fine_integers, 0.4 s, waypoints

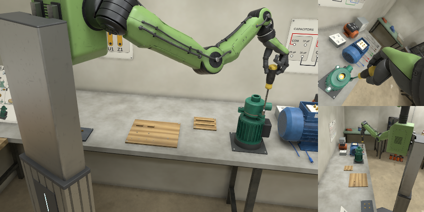R 608 -495 383, -13 0 -99, 61 -78 -8, 27, tips 11 26 124, 25 65 125, 6 69 125, -10 43 56. Base. Camera -530 -760 767, 72 52 -46, 60 -80 2
60754,-49466,38337,-29196,-10146,1939,2659,1108,2562,12449,2452,6540,12532,638,6903,12460,-1038,4287,5559,0,0,0

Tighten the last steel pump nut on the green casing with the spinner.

60688,-49458,38378,-29181,-10062,1902,3881,1254,1967,12446,2453,7257,12528,635,7419,12464,-1038,4187,5909,-1,-2,3
